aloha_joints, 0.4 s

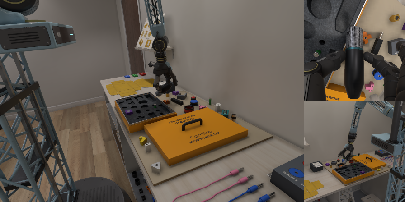R joints -16 59 4 110 42 8 -57, 616 242 898, 3 17 -98, 83 54 12, 35, tips 0 -30 176, 30 96 176, 0 28 178, -30 95 176. Torso joints 759. Base. Camera 353 -745 1242, 17 91 -39, 97 -22 -9
[-0.281, 1.038, 0.072, 1.919, 0.741, 0.134, -1.003, 0.23, 0.000, -0.030, 0.176, 0.030, 0.096, 0.176, 0.000, 0.028, 0.178, -0.030, 0.095, 0.176, 0.759, 0.000, 0.000, 0.000]

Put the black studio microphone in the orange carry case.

[-0.014, 1.098, 0.275, 1.913, 0.931, 0.202, -1.217, 0.13, 0.000, -0.016, 0.172, 0.030, 0.096, 0.176, 0.000, 0.008, 0.171, -0.030, 0.094, 0.176, 0.758, 0.000, 0.000, 0.000]
